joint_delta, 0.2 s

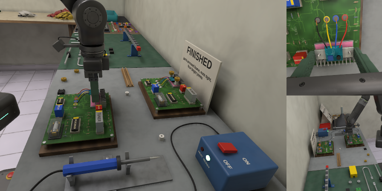R joints -33 35 107 0 38 13, 422 157 68, 0 0 -100, -34 94 0, 75. Torso joints 428. Base. Camera 613 -329 361, -7 86 -51, 99 12 7

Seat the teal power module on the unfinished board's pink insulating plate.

R500521505500474501490 B500500500
